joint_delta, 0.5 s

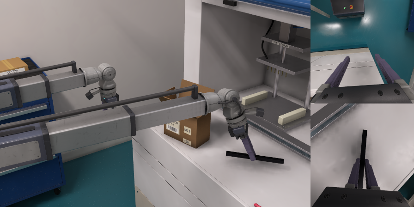R joints 8 227 227 -17 -71 -137, 967 -359 44, 29 -32 -90, -74 -68 0, 15. L joints 0 86 119 0 -90 0, 657 166 21, 0 0 -100, 0 100 0, 80. Torso joints 796. Camera 120 -1094 792, 46 77 -45, 85 -53 -2

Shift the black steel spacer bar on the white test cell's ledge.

R515499499468466608486
